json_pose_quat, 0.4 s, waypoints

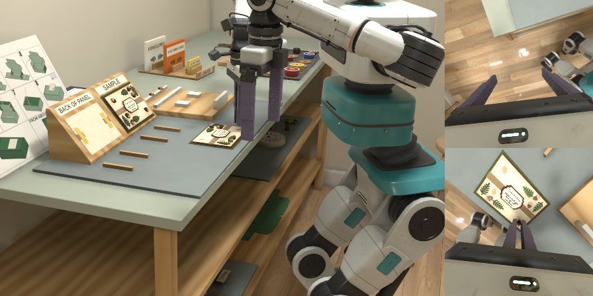R 349 -164 45, 0 0 -100, 13 -99 0, 12. L 400 345 206, 0 0 -100, -57 -82 0, 126. Base. Camera 671 1548 626, -15 -92 -36, -99 15 2
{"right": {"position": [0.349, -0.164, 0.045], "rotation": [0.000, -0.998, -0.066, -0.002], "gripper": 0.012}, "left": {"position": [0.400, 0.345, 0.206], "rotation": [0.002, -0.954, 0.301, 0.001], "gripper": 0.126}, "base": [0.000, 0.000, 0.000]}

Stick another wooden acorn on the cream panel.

{"right": {"position": [0.350, -0.164, 0.032], "gripper": 0.008}}
